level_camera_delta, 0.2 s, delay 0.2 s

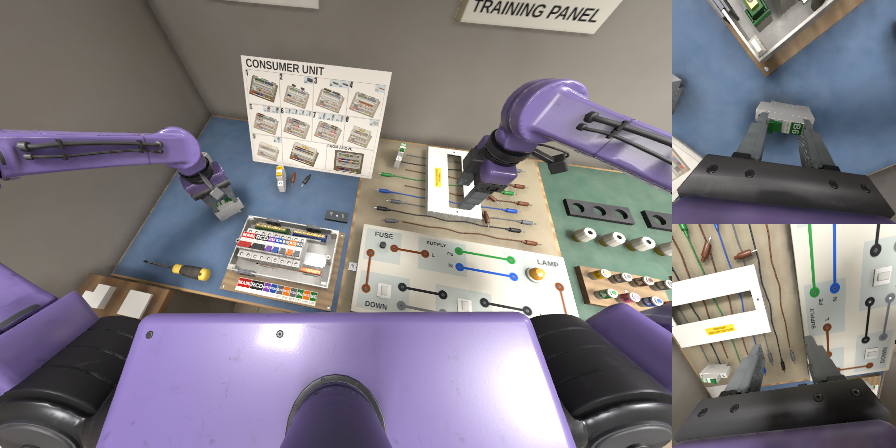R 297 428 290, 0 100 0, -19 0 -98, 57. L -327 555 345, 0 100 0, -84 0 -55, 44. Base. Head 0 64. Camera 618, 0 90 44, 100 0 0

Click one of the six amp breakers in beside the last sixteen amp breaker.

R500500500 L501431500500501500490 B500500500
